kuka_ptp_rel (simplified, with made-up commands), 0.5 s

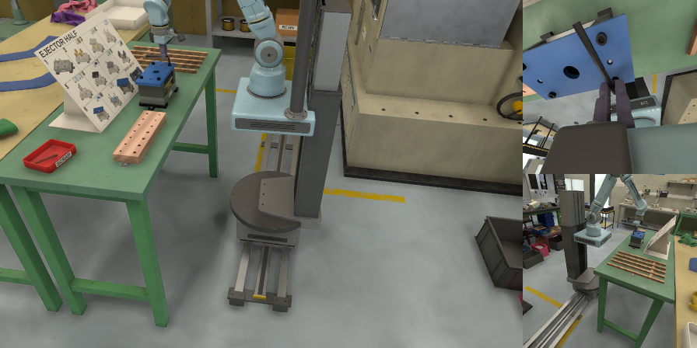R joints -3 21 -2 119 -10 48 -5, 475 13 976, -2 1 -100, -13 -99 -1, 7. Torso joints 514. Base. Camera 17 1475 1597, 2 -78 -63, -100 -7 4

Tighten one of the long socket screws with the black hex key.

PTP_REL {A1 -2.08, A2 -0.14, A3 -3.68, A4 0.34, A5 2.94, A6 -0.31, A7 12.59}
GRIP(0.0)
